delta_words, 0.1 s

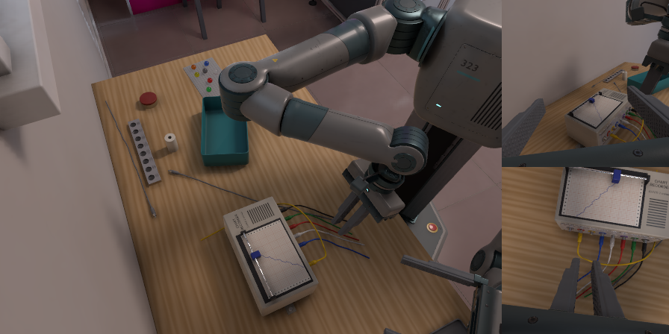R 206 757 331, -27 95 -14, -41 2 91, 19. L 268 661 149, -89 16 42, 41 -6 91, 128. Base. Camera 948, -1 84 55, 100 1 0

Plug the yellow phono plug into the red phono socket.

R right 6 up 10 away 6 tipleft 2 L right 0 tipaway 0 B500500500
